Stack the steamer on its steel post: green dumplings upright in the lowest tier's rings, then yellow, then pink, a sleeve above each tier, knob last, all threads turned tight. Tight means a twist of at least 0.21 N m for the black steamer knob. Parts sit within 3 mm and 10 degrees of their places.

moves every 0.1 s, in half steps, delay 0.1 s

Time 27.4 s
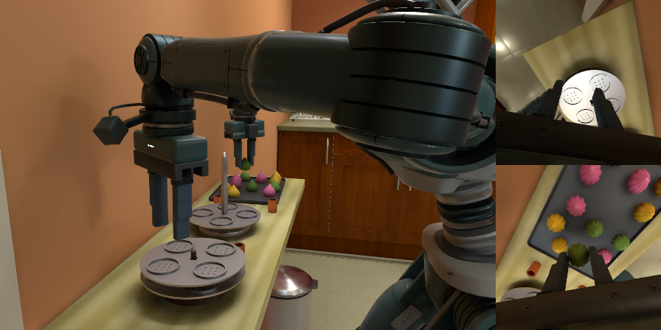C513 R495563512500600500578500563031e557500553 L476554366500600500434500575046e527504312

R463484407500486500500
R466484408499484498500
R466484408498486501500
R466484408498486501500
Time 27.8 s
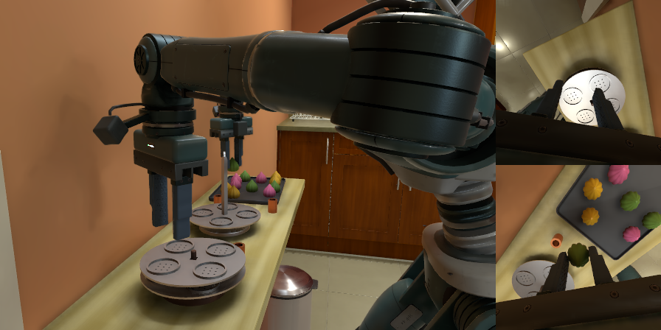C513 R487560492500600500570500571031e543498541 L476554366500600500434500575046e527504312

R465484406500484500500e444488432
R465484406500486500500e448484425
R466488408498488501500
R467494409498488501500
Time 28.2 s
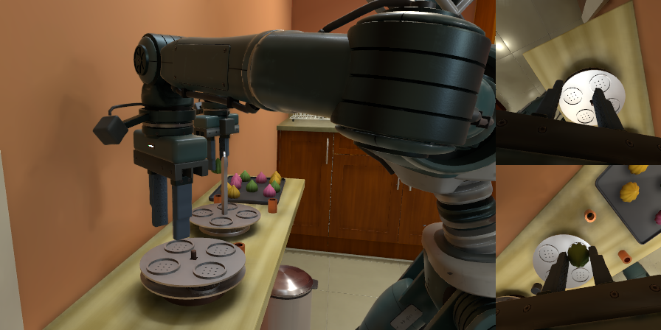C513 R479556471500600500562500578031e531496525 L476554366500600500434500575046e527504312

R468506417500492500500
R474518433500496500500
R484524459
R494524483
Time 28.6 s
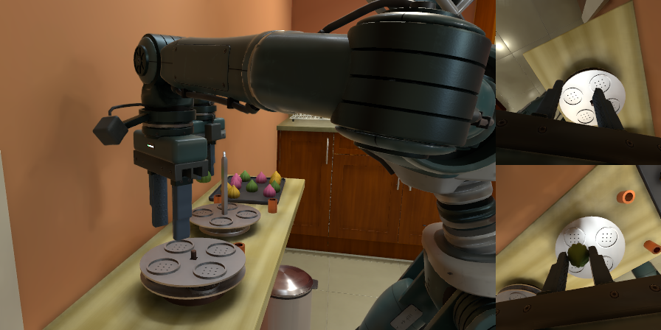C513 R474559457501600500559499581031e525498513 L476554366500600500434500575046e527504312

R498514496
hold
R500500500
hold
hold
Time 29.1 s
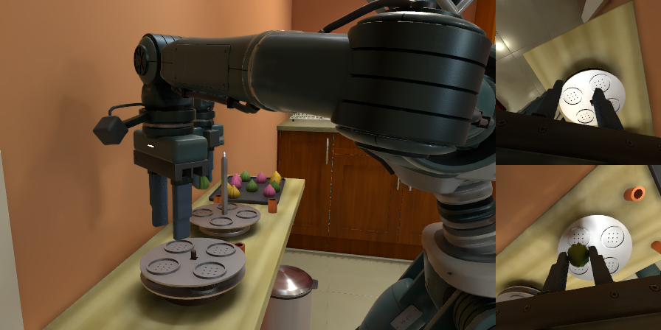C513 R473561456500600500559500581031e524500511 L476554366500600500434500575046e527504312

R498508501
R498520501
R498540501
R498554501
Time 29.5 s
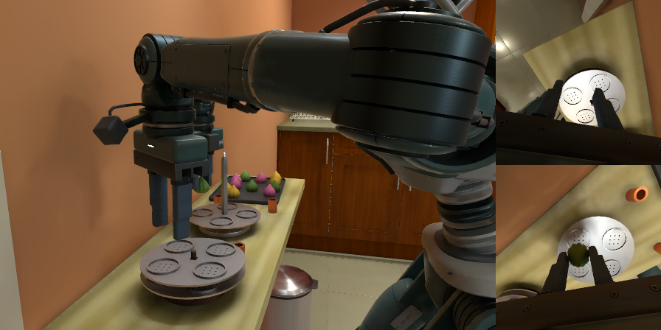C513 R473566456500600500559500581031e523502511 L476554366500600500434500575046e527504312

R498556501
R500546500
R500528500
R500516500501500502515
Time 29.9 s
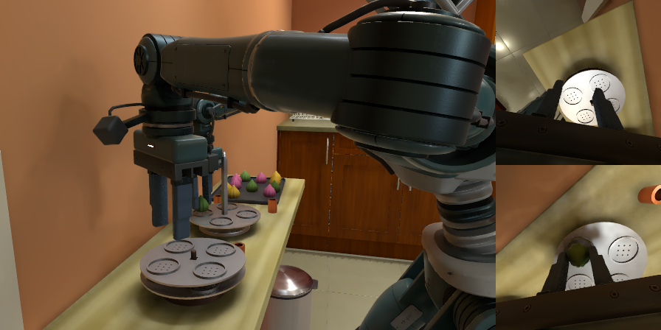C513 R473576456501600500559500581031e523507511 L476554366500600500434500575046e527504312

R500506500
hold
hold
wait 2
R500488500
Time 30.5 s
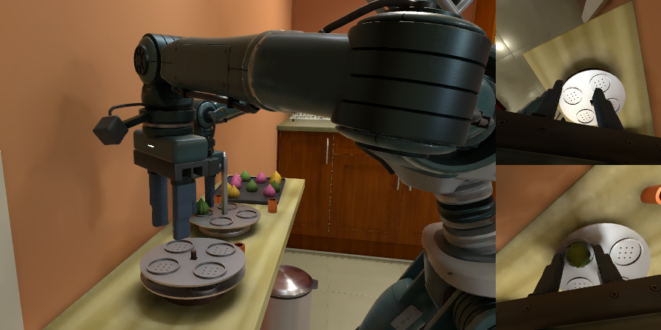C513 R473577456500600500559500581046e523508511 L476554366500600500434500575046e527504312

R501474502
R503452505
R507434514500498500500
R518440542501496502500
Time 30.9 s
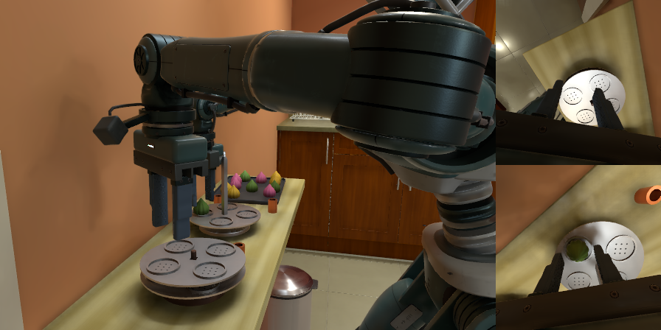C513 R473569457500600500559500581046e524502513 L476554366500600500434500575046e527504312

R530458570504496503500
R536478587504496505500e543474579
R539494592505496506500e551480582
R538504595505494506500
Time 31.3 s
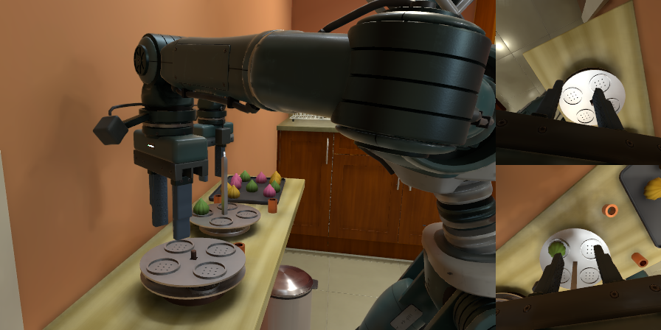C513 R479561470497600502557500582046e530498525 L476554366500600500434500575046e527504312

R537508593505494506500
R537510593506494508500
R538508591506494508500
R539508592505494506500
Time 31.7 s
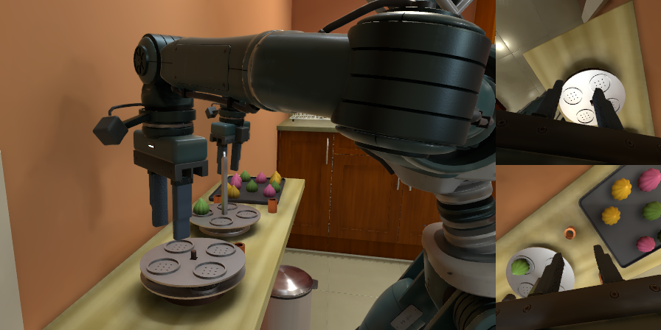C513 R488563493490599506552500585046e548498546 L476554366500600500434500575046e527504312

R539510592505494506500
R537514593505494506500e582512553
R537520589504494507500e578510542
R533530577503496505500e570520534
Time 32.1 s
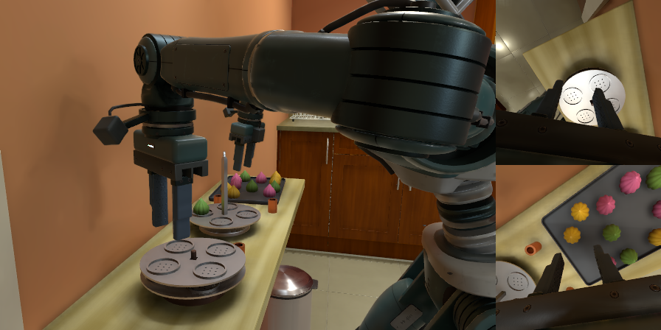C513 R497565514484598509548500588046e566500558 L476554366500600500434500575046e527504312

R526536561e552522524
R516534537
R507528514
R502514504
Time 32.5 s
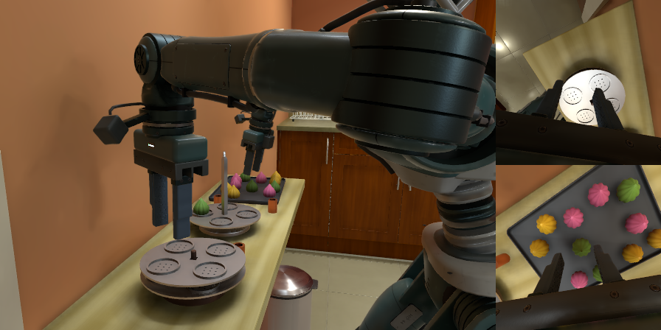C513 R502572525482598509547500588046e573504561 L476554366500600500434500575046e527504312

hold
R500500500
hold
R499498498
R498490496
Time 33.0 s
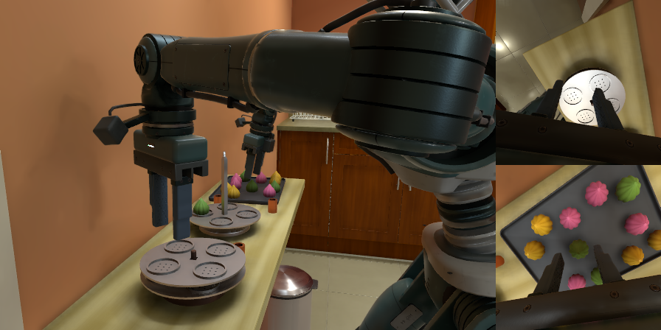C513 R502574525482598509547500588046e573505561 L476554366500600500434500575046e527504312

R495478489
R487468469498502496500
R478464446497504495500
R468470426497506495500
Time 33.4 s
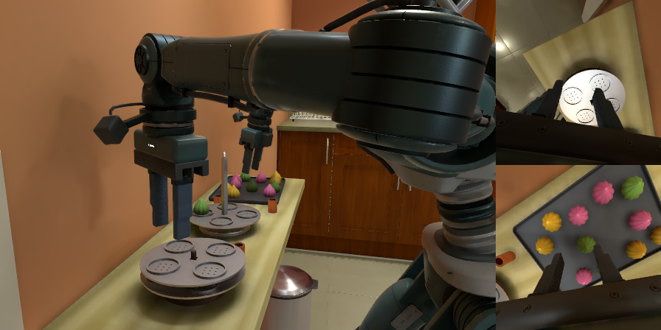C513 R499567519484598509548500588046e567502559 L476554366500600500434500575046e527504312

R462478414496506493500
R461484408496506493500e418476447
R461488408496506493500
R461488408495506494500
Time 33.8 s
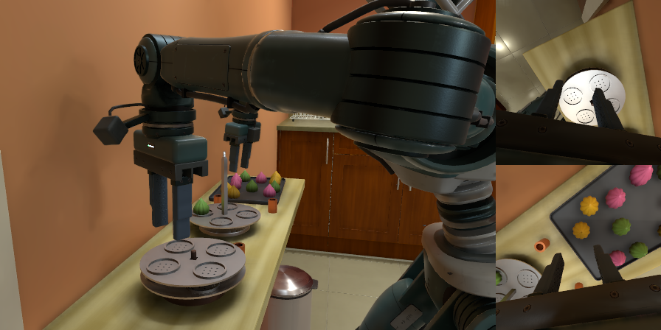C513 R492564501489599507552499585046e554498551 L476554366500600500434500575046e527504312

R461490408496504495500
R461492408496504495500
R460492406495506494500
R460490408495506494500
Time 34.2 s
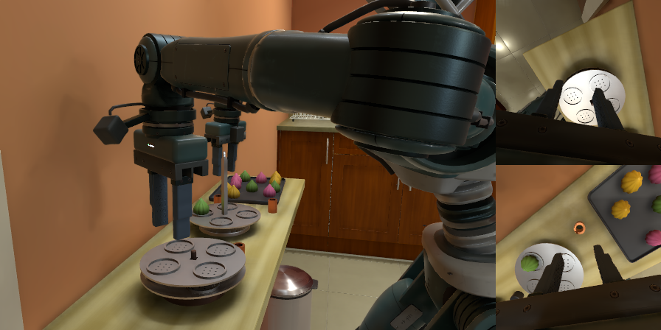C513 R482561478495600504556499583046e535497531 L476554366500600500434500575046e527504312

R462492409495506494500
R466496417496504495500
R471502427496504497500
R480508450496502497500
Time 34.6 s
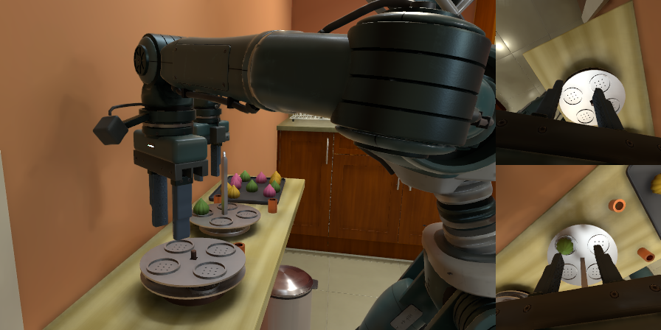C513 R475560461499600501559499581046e527498518 L476554366500600500434500575046e527504312

R487510473497502499500
R495506489
R499502498
hold
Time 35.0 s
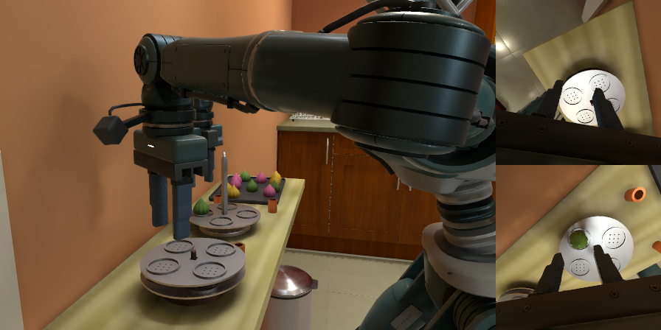C513 R473562456500600500560500580046e524500511 L476554366500600500434500575046e527504312

hold
R501510502
R501520502
R498538501
R498552501e496518495
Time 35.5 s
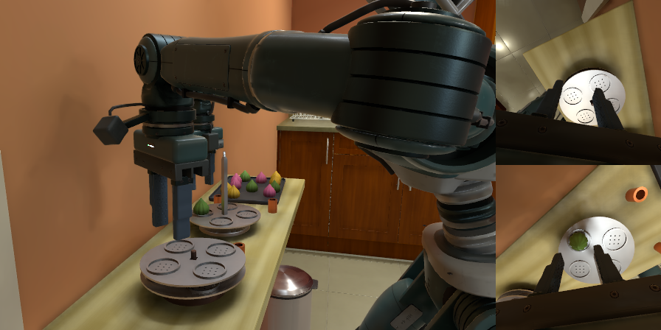C513 R473565456500600500560500580046e523503511 L476554366500600500434500575046e527504312

R500554500
R500544500
R500530500
R500516500
